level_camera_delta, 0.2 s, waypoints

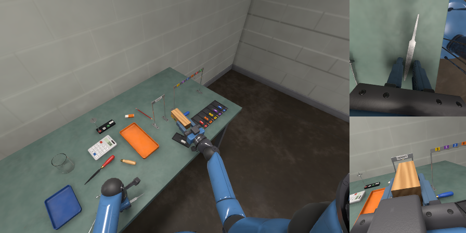R 42 674 547, -59 -7 81, 81 0 59, 46. L -232 860 194, 0 100 0, 53 0 -85, 24. Base. Camera 874, 0 76 65, 100 0 0

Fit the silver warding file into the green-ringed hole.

R500499500500500501484 L500504500501500501500 B500500500
